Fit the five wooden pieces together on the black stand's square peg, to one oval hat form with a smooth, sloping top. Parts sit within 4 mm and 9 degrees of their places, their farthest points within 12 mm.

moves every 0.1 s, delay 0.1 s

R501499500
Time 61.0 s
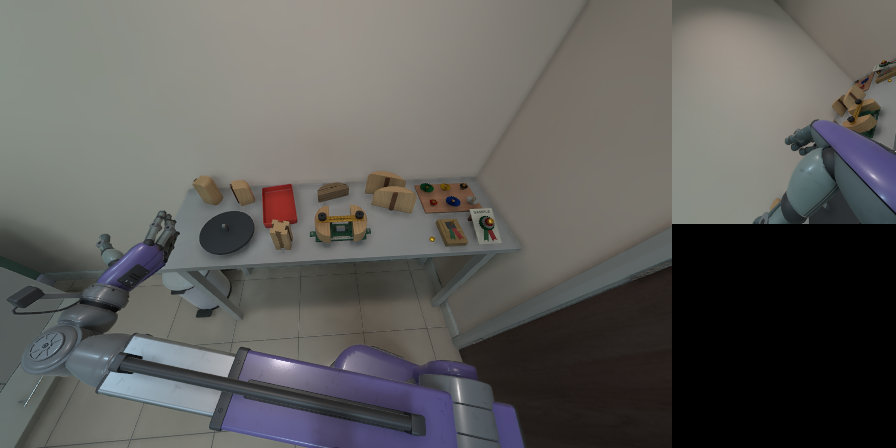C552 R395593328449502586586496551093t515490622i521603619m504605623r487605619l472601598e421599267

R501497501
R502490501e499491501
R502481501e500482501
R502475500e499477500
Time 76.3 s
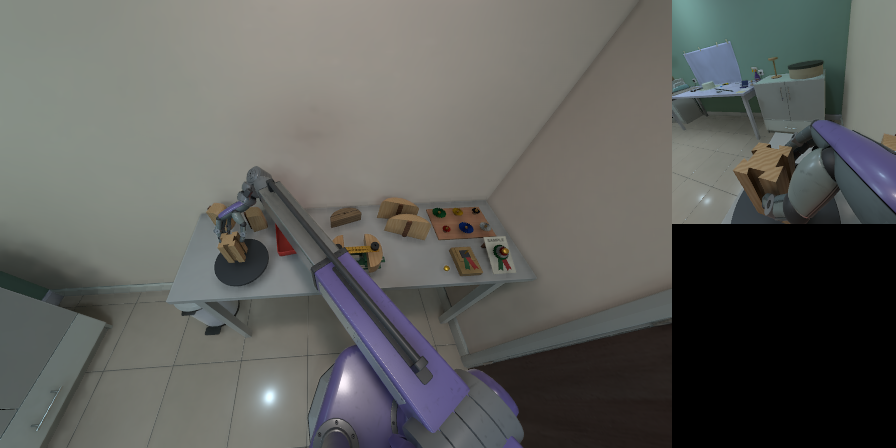C551 R410660361506568427400501492051t515513623i521579623m504579623r487572620l472574608e449627382

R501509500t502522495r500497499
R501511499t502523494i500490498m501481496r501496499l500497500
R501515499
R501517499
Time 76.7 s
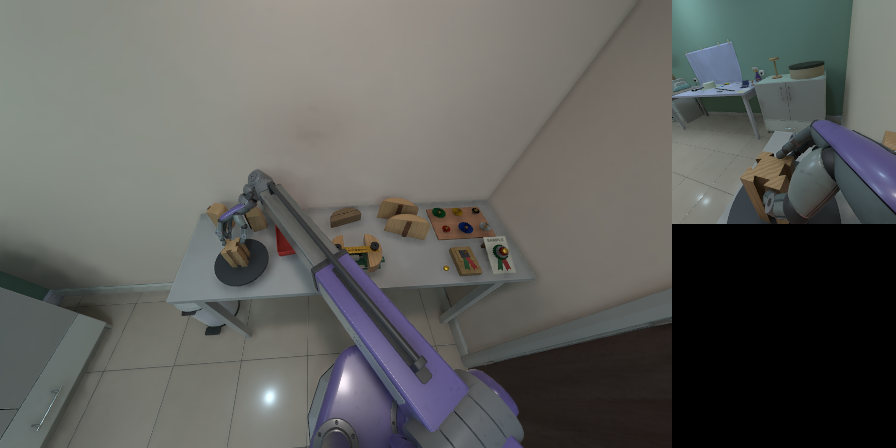C551 R410663362506569427400499492047t515516622i526574623m504581624r487567618l472571608e449630382

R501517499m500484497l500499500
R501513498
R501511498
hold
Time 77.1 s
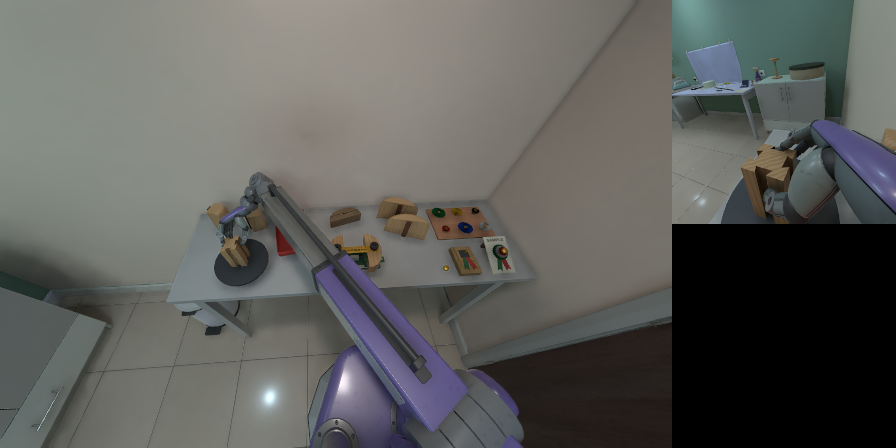C551 R409665362504570428400498492047t516517621i529575623m503582624r486565617l472570608e448632383

hold
R501508498t500511498i495494500m501491499r501501501
R501505498t499500500i500499500m501500500r500500499
R500503498t500499500i500501500m500501500r500501500l500501500
R501501498t500499500
R501499499t500499500i499502500m499501500r500502500l500502500
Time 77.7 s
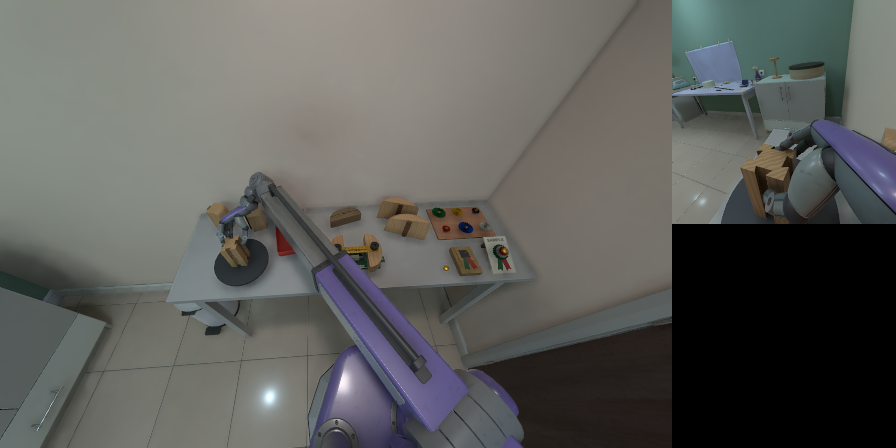C551 R409665362505569428400499492049t516516622i530575622m504584624r486566617l472571608e449631382

R501497499i500503500m500501500r500502500l500502500
R501493501t500495499i500508500m500504499r500507501l500506499
R501489503t500492500i498513501m501506499r500517502l500511498
R501485505t500490500i495516500m501508499r501521502l501513497
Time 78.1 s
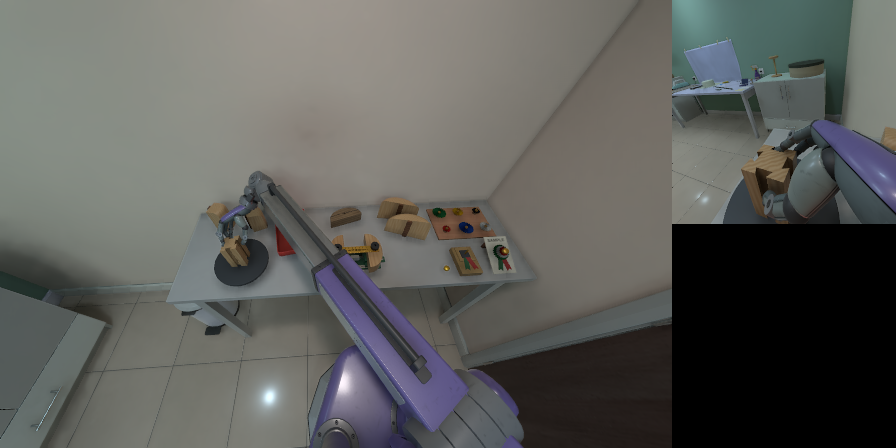C551 R410663362506569428400501492055t516513621i530579623m503587624r486570617l472575607e449628383

R500485506t499490500i492515498m501509499r501520501l500516496
R500485505t499492500i494509498r501511500l500513496
R500487504i497504499m500503499r501508500
R501492502i499500500m499500500
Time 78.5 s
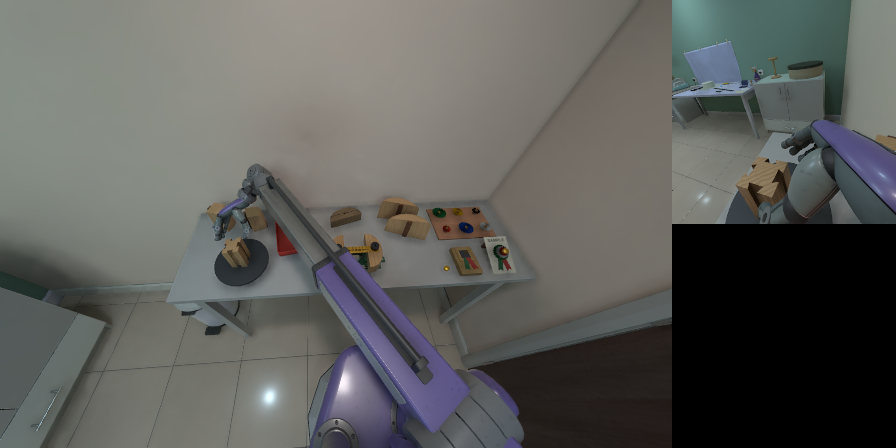C551 R410657365506569428400501492080t515501622i522596621m504596623r487592619l472593603e449623385

R501497501m500499500
Ri499499500
hold
hold
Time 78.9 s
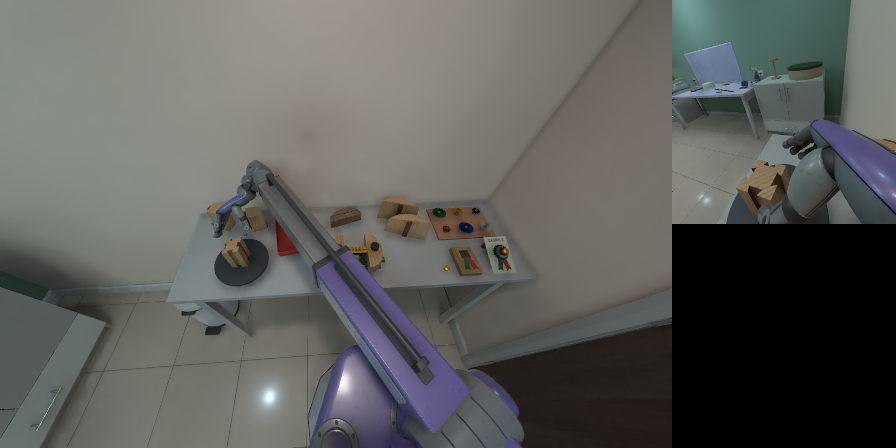C551 R410656365506569427400501492081t515500622i521595622m504596623r487596619l472595602e449623385

hold
R500499499
R500499498
hold
hold
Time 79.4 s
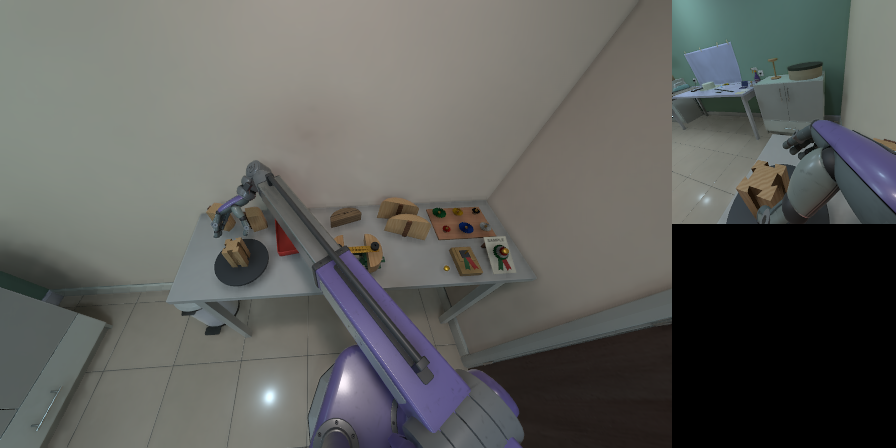C551 R410656365506568427400501492081t515500622i521595621m504596623r487596619l472595602e448623385

hold
R500491502500503500500
R498484504500506500500
R496483507500511500500
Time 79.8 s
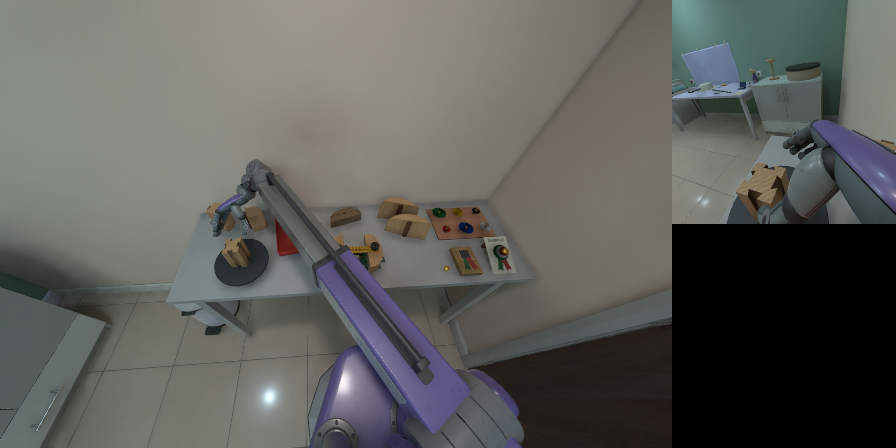C551 R409653366503568427400501496081t515500622i521595621m504596623r487596619l472595602e450620385

R494486510501516501500
R494490511501518501500
R494494511501519500500
R494496511501519500500
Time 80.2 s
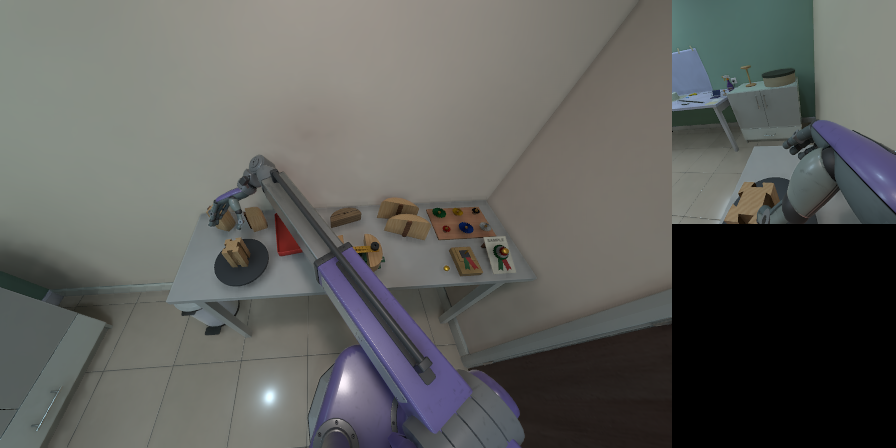C551 R405649371485569429402501522081t515500622i521595621m504596623r487596619l472595602e455616382

R494497510501519500500
R493498510501519500500
R493499510501519500500
R493499511501519500500
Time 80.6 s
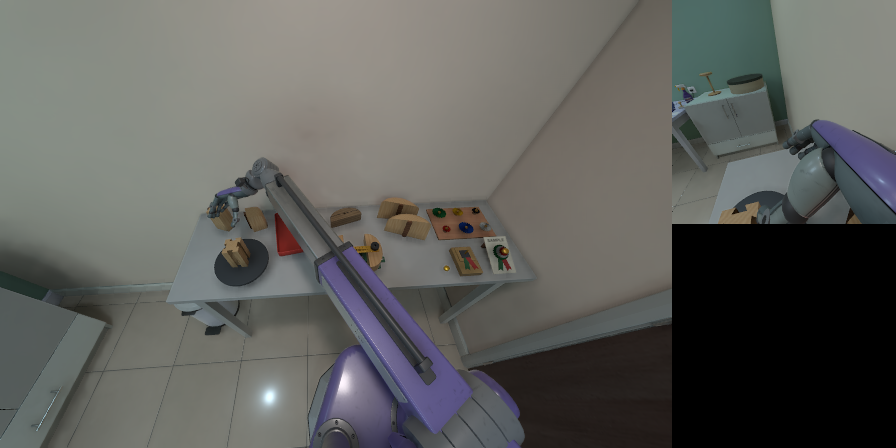C551 R401648376467570437412501548081t515500622i521595621m504596623r487596619l472595602e458616376

R493499510501519500500
R493499510501519500500
R493499510501519500500
R492499510501519499500
